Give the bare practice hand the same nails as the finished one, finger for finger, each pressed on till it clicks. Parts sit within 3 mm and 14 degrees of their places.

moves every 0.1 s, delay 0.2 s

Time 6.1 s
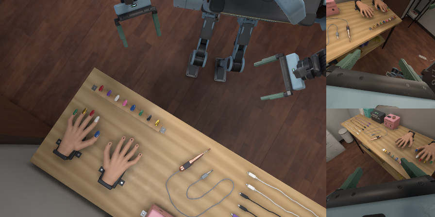C581 R484696341525560424408491462110e449725422 L584702306426567492485496599110e689708307

hold
R496502495500502500500
R489506486501506500500
R483511476502509499500
R479516467502512498500
R477520462502515499500
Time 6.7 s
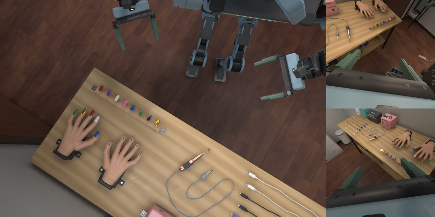C581 R480698335520561424405493469110e449723422 L584702306426567492485496599110e689708307

R478523460502516499500
R481526461501516499500
R484529461501516499500
R488531463502516499500
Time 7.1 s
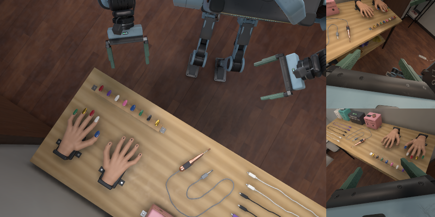C581 R472707321506563423401496488110e447718420 L584702306426567492485496599110e689708307

R491533464502516499500
R493534467502517499500
R496534470502517499500
R499533475501517499500
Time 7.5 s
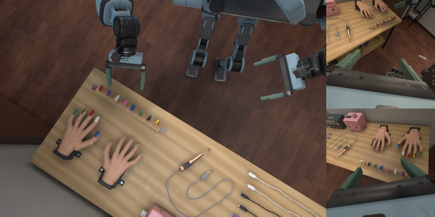C581 R466722303487566426401498515110e443703411 L584702306426567492485496599110e689708307

R501533481501517498500
R502531484502516498500
R501528486502515499500e507476458
R499523487502513499500
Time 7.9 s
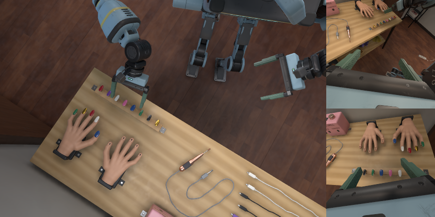C581 R466737293471569434408500539110e443686394 L584702306426567492485496599110e689708307

R497516487501510499500
R497508491500505499500
R499503497
R500500500500500500500
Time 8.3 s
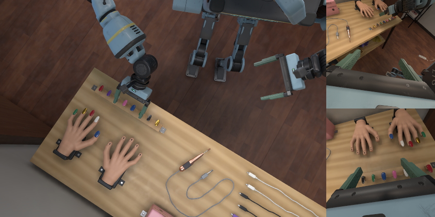C581 R465744288463571440415500552110e446681383 L584702306426567492485496599110e689708307

R500500500
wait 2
R500502501500500500460
R502510503500500500460
R504520505501500500460
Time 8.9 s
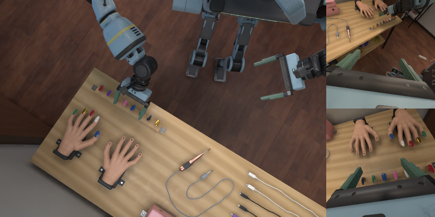C581 R465744288463571440415500553110e446681382 L584702306426567492485496599110e690708307

R505523506501500500460
R504520505500500499460
R503512503500499499465
hold
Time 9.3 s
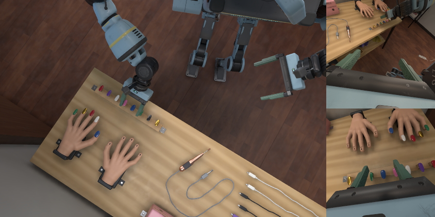C581 R467752290463572441415500553056e446683380 L584702306426567492485496599110e690708307

R500500500
hold
hold
R500506500
R499511500
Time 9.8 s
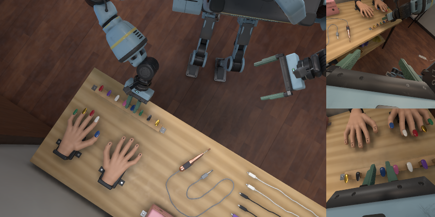C581 R467754291464572441415500552028e446684380 L584702306426567492485496599110e690708307

R499513500
R500510500
R500506501
hold
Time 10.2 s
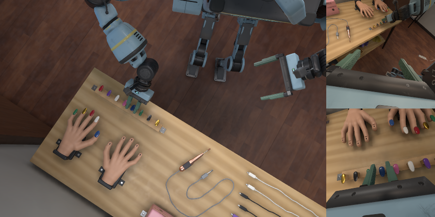C581 R467759291464572441415500552028e446685378 L584702306426567492485496599110e690708307

R500500500
hold
R500500500500500500472
hold
hold
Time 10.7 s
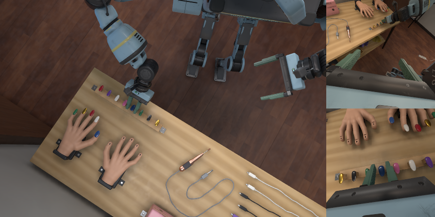C581 R467760291464572441415500552027e446685378 L584702306426567492485496599110e690708307

hold
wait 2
R500492500
R499484498
R494481490500501500500
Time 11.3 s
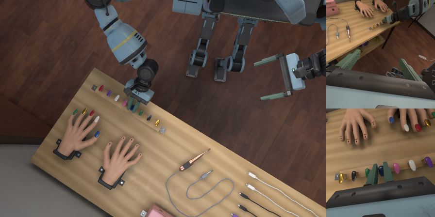C581 R467759291464572441415500552016e446685378 L584702306426567492485496599110e690708307

R487484480
R481490469
R477496462
R475499460
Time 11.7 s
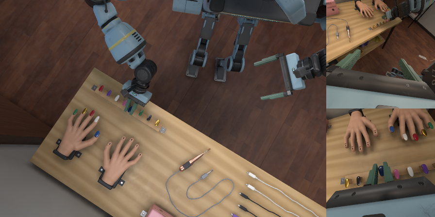C581 R463752285463572441415500553016e447681376 L584702306426567492485496599110e690708307

R476500461
R479501465
R482503471499499501500
R487505478
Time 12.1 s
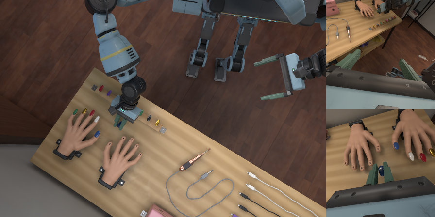C581 R453752270464572441415500553016e451679367 L584702306426567492485496599110e690708307

R491506485
R495504492
hold
hold
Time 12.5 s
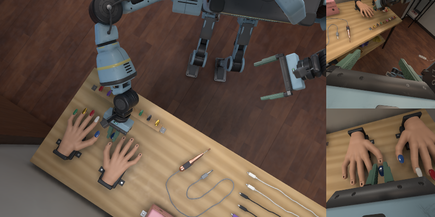C581 R447754259463572440415500552016e455681359 L584702306426567492485496599110e690708307

hold
hold
R497501493
R493502487
R493503486
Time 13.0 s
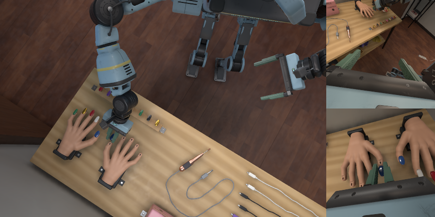C581 R447754259463571440415500553016e456681358 L584702306426567492485496599110e690708307

R495504490
R498502495
hold
hold
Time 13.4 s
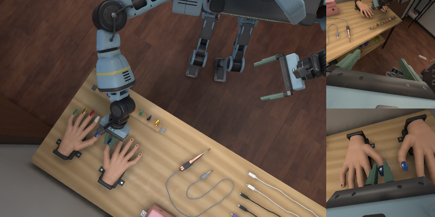C581 R444756254463572441415500553016e458682354 L584702306426567492485496599110e690708307

R500503500
R499506500
R499507500
R500506500
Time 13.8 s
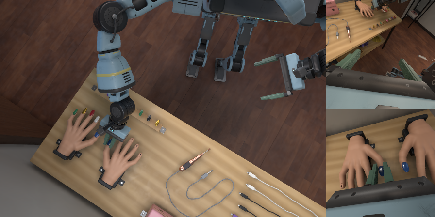C581 R444757253463572440415500553016e458683354 L584702306426567492485496599110e690708307

R500506501
R500508501
R500510501
R500513501
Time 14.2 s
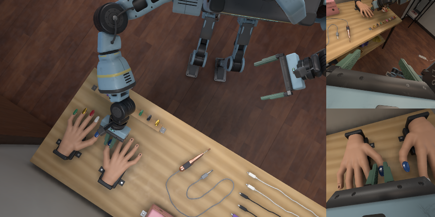C581 R444758253463571440415500553016e458683353 L584702306426567492485496599110e690708307

R500515500
R500516501
R500516501
hold
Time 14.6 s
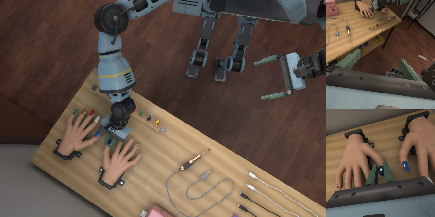C581 R444759253462570439415500553016e458684353 L584702306426567492485496599110e690708307

hold
R500509500
R500503500503500499510
R500502500502500499507
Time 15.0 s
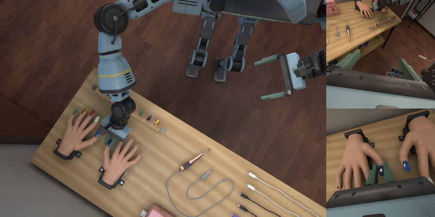C581 R444759253463570439415501553016e458684353 L584702306426567492485496599110e690708307

hold
hold
R500498500
R500495500
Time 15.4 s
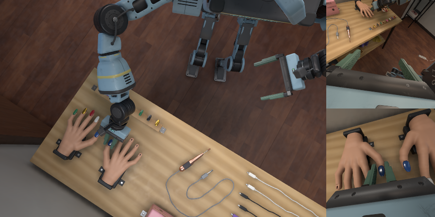C581 R444760253463571440415501553023e458684353 L584702306426567492485496599110e690708307

R501492501
R501492501
R500494501
hold
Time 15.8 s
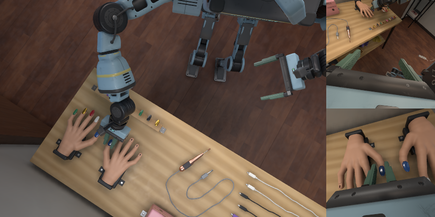C581 R444757253464571440415501553023e458682354 L584702306426567492485496599110e690708307

hold
R500500500500500500477
hold
hold
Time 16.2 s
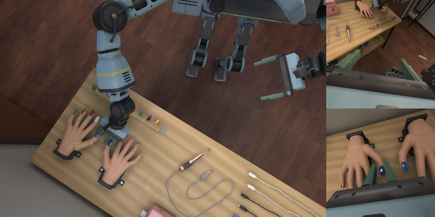C581 R444756254464572440415501553023e458682354 L584702306426567492485496599110e690708307

hold
R500501500
R500503500
R500505500
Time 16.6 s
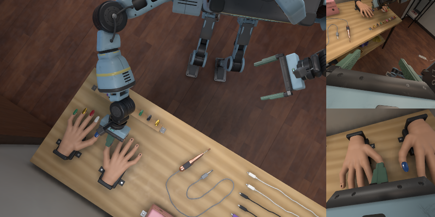C581 R444756254464571440415501553000e458682354 L584702306426567492485496599110e690708307

R500506501
R500507501
R500508501
R500512501501500500500
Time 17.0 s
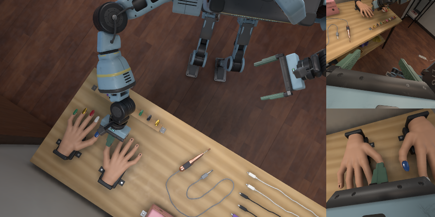C581 R444758254463571440415501553000e458683354 L584702306426567492485496599110e690708307

R499515501
R500518502
R500518502
hold
